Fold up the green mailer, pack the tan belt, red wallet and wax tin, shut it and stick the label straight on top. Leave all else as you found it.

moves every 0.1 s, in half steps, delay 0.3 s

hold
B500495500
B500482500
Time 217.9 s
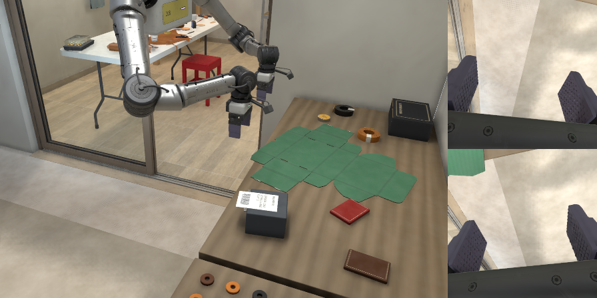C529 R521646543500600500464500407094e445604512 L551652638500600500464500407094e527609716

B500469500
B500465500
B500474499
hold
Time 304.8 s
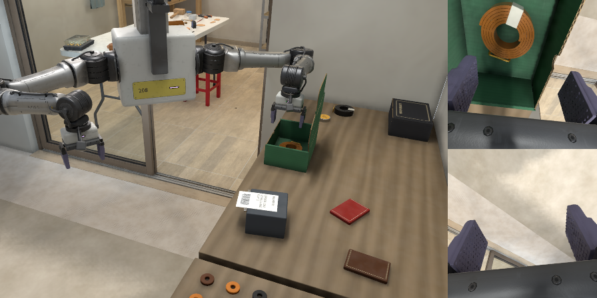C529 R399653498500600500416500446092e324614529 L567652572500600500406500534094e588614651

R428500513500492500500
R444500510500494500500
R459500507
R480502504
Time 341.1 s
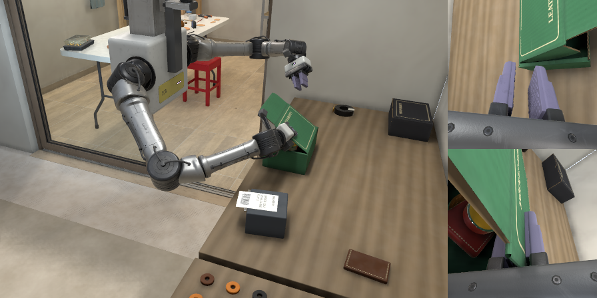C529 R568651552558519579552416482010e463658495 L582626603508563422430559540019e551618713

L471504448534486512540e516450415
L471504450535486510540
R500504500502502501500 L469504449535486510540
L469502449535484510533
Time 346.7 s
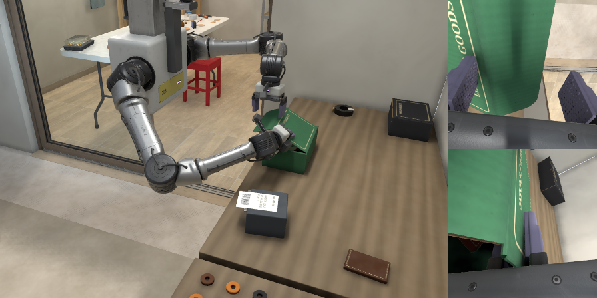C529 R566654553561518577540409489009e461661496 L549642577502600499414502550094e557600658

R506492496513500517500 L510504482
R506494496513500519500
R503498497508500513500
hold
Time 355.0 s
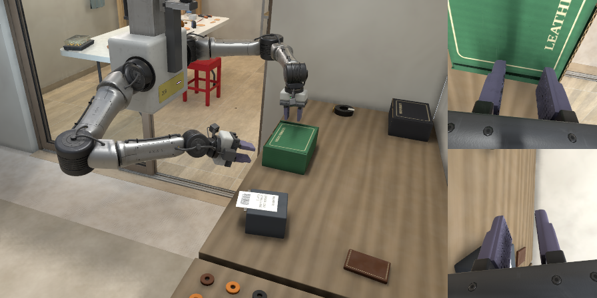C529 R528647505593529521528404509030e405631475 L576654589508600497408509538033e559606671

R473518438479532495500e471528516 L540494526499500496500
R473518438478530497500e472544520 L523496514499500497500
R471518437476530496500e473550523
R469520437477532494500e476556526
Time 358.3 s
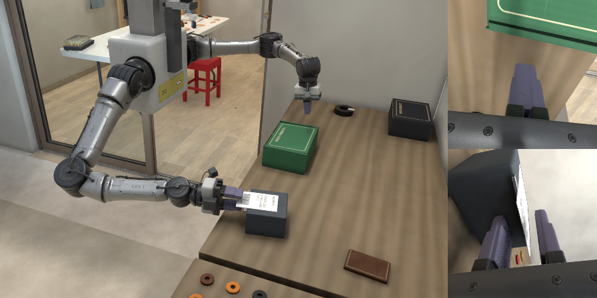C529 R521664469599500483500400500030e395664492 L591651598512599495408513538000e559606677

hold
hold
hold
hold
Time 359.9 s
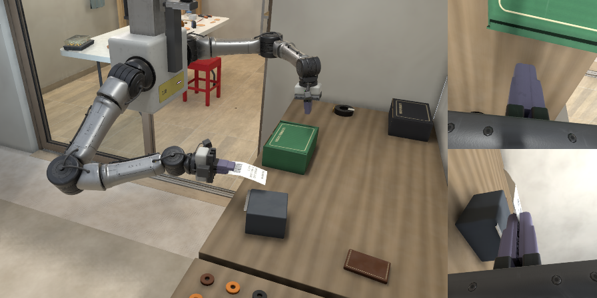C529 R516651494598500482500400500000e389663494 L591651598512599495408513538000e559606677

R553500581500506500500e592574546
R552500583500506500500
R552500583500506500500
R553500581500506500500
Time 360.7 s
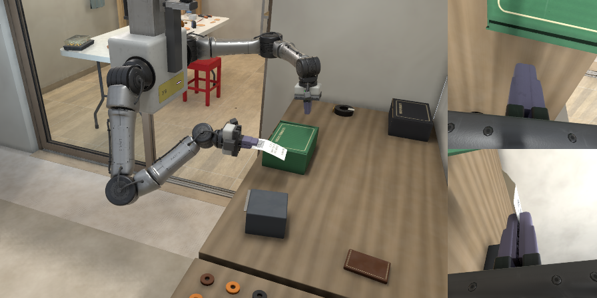C529 R537649529596500473500400501000e425688511 L591651598512599495408513538000e559606677

R553500581500506500500
R551500581500506500500
R549500580500506500500
R546502575500506500500
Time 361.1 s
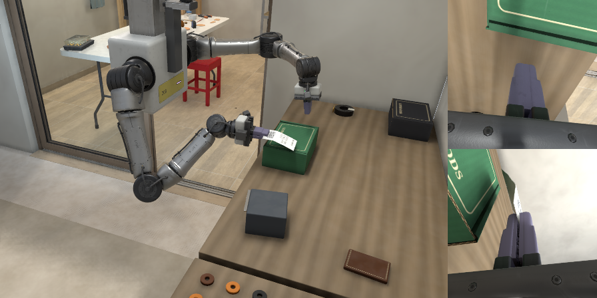C529 R548650547595500469500400501000e442696528 L591651598512599495408513538000e559606677

R541500565500504500500
R532500549500504500500
R522500535
R511500518
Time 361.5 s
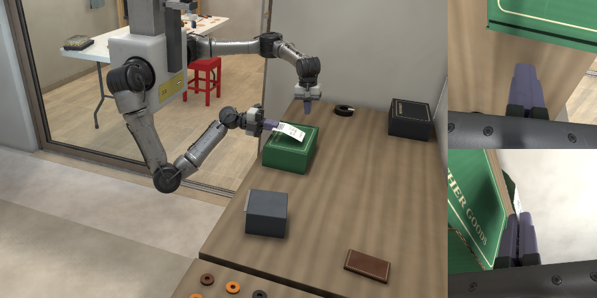C529 R558650563593500465500400501000e455698546 L591651598512599495408513538000e559606677

hold
hold
hold
R500510500501500503500 L493500459
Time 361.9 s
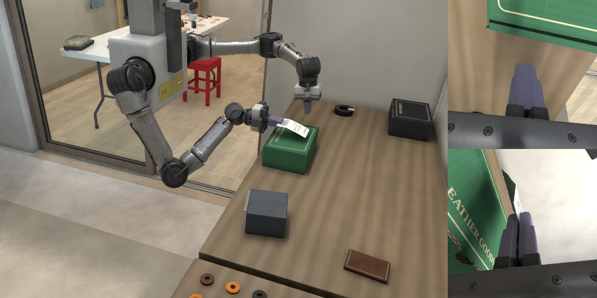C529 R562649569593499463500400501000e460697554 L591651598512599495408513538000e559606677

R502518501502500505500 L485500419e497494423
R503520497504498508500 L479500395e492492400
R501518496504498508500 L480498396
R502518501502498507500e497498497 L481500401
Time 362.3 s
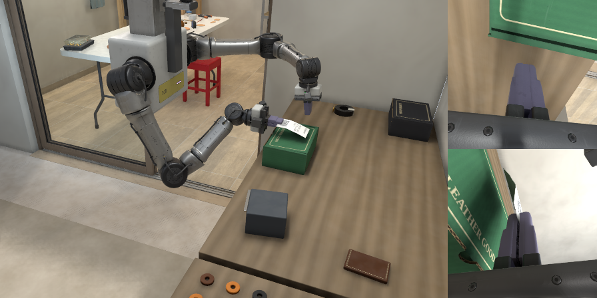C529 R562651570593501463501400500000e460697554 L590651593512599495408513538000e559606675

R503518503502500507500 L481502407
R503520499502500507500 L483512418
R501518498502498505500 L488524437
R500512500503498503500 L493532464
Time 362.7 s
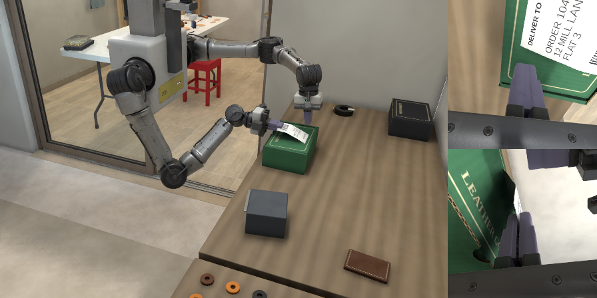C529 R562654569593506464506400498000e460698554 L586651572512599496408513538000e556605654

L498536487
R501500503 L501532498
L502528501500498500500
L500520500
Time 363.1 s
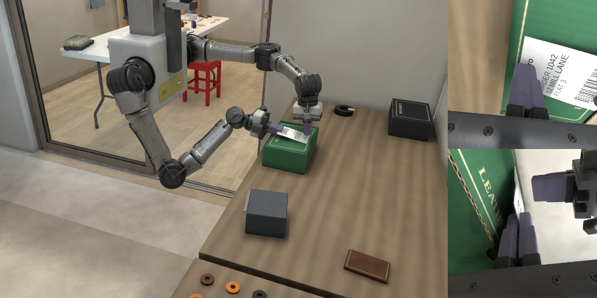C529 R562658569593510465509401497000e459698554 L584656560512599496408513538000e552608640

R501500498500500500516 L500514500
R500500500
hold
hold
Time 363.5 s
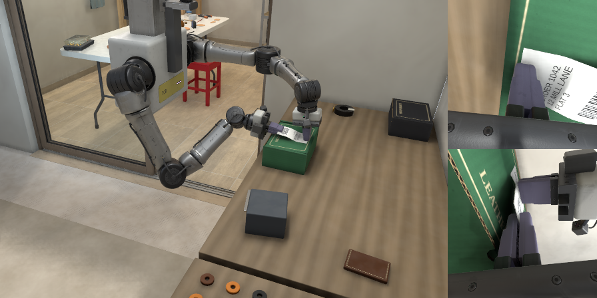C529 R563658569593510465510401496000e459698554 L584661560512599496408513537000e552611639

hold
hold
R497502501
R497496501
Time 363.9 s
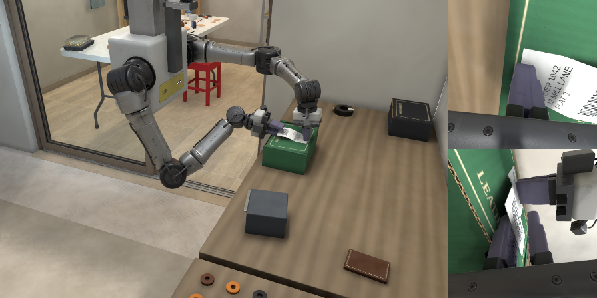C529 R563657569593510465509401496015e459698554 L584661560512599496408513537000e552611639

R493490502
R471490511
R447494520
R434500526500502500500
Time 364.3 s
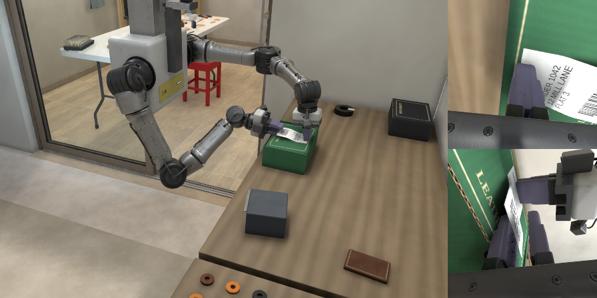C529 R563657569593510465510401496017e459698554 L584661560512599496408513537000e552611639

R437504525
R454524518
R473546510
R496560501
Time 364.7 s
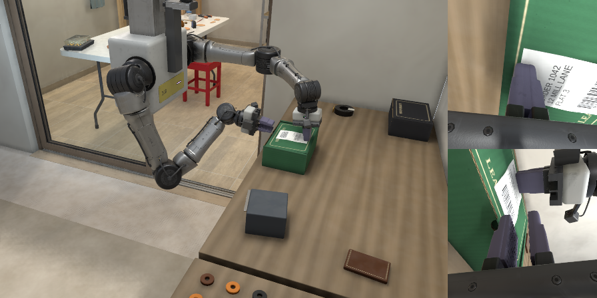C529 R552656573593510464509401496016e454700556 L584661560512599496408513537000e552611639

R512560496500502500500
R527542488
R532518486
R523504489
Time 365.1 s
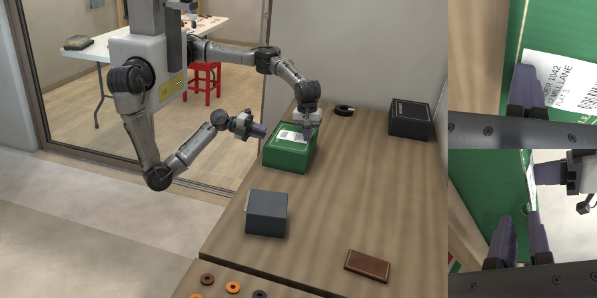C529 R548665575593510464509401496016e445703557 L584661560512599496408513537000e552611639

R508500496
hold
hold
L480508508
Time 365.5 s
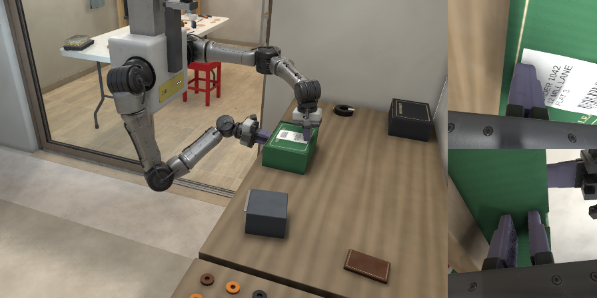C529 R553669572593510464509400496017e446702556 L585661560512599496408513537000e552611639

L463508515
L451510521
L451510521e511496531
L451510521e509494529
L451510521e508494526
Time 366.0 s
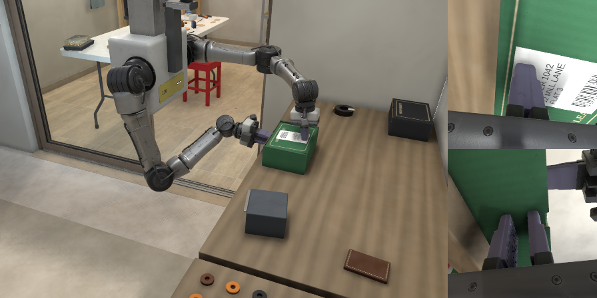C529 R553669572593510464509401496016e446702556 L582661561512599495408513537000e553611642

L451510521
L451508519
L451508521
L454508518
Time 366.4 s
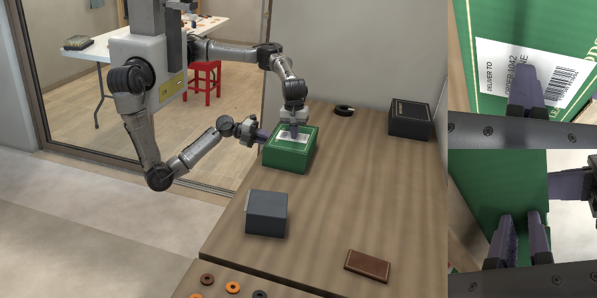C529 R553669573593510463509400496016e446702556 L573661565513599495408514537000e555610648

L470508513
L485508506
hold
hold
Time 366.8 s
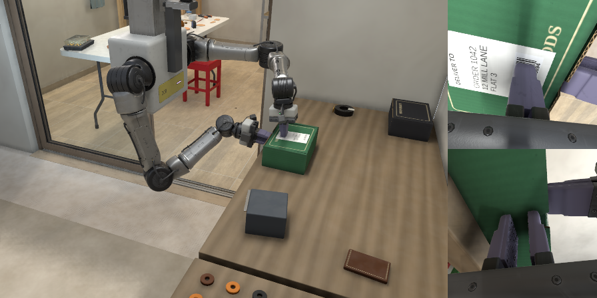C529 R553669573593510463509400496016e446702556 L564662569513599495408514536000e556609652

R474488502501494509500e497500484 L494464513501500503540
R451474500504490518540e492500474 L494428530502500501540
R447462482507488523540 L499420559500500500540
R458458462507488522540 L503444585500500500540
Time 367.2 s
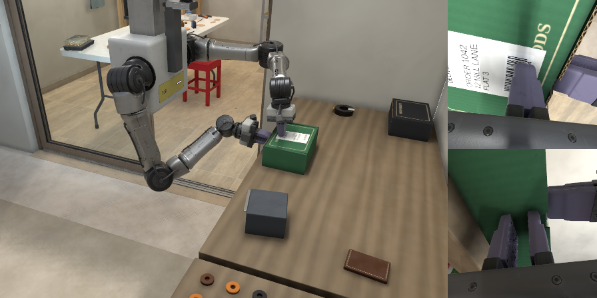C529 R553669573593510464510401496016e446702556 L562662569512599495408513537000e556609653

R466456450506488521540 L503464602500500500540
R469458449506488521540 L501474608500500500540e504482607
R471460450506490521535 L499478608500500500540e497484607
R474462453504490518500 L500480606502500501540e492488605
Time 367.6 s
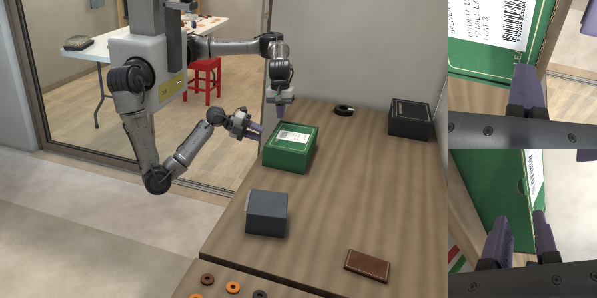C529 R543661568593526473525403493030e446701549 L562648583513599495408513537000e558602664

R478466459505492516500 L501482597501500503540e488496597
R481472464504494514500 L501484585499500502540e485496581
R486480474502494511500 L501488566500500500540
R490486480502496507500 L501492547502500501539
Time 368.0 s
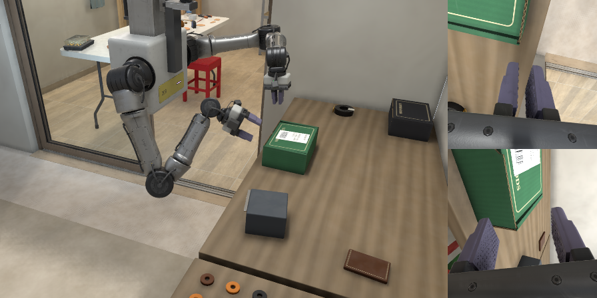C529 R537652557590540481539408493066e451697538 L561643605513599495408513537017e557599686

R494492487 L500496525
R498496495501500503500
R500500500
R502500501500500500500
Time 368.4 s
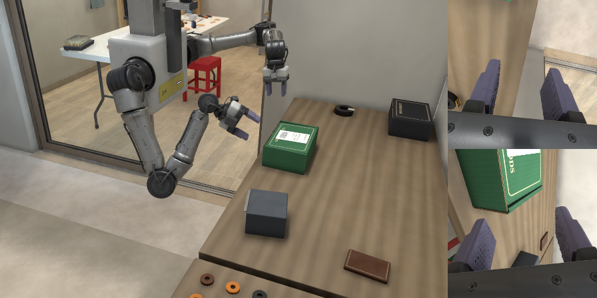C529 R534648552587546485546411492070e454694532 L561641618512599495408513537053e554599701

hold
hold
R500502500
hold
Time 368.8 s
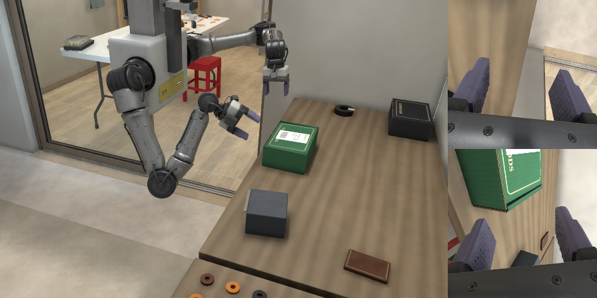C529 R534648552587547485546412492070e455693532 L561641618512599496408513537070e554599701

hold
hold
hold
hold
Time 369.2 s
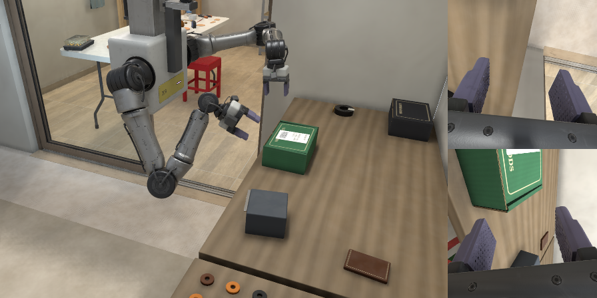C529 R534648552587547485546412492070e455693532 L561641618512599496408513537070e554599701

hold
hold
hold
hold
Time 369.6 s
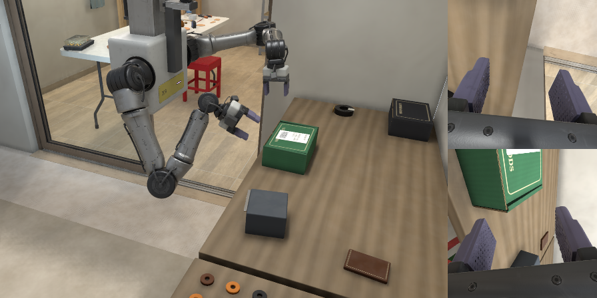C529 R534648552587547485546412492070e455693532 L561641618512599496408513537070e554599701

done
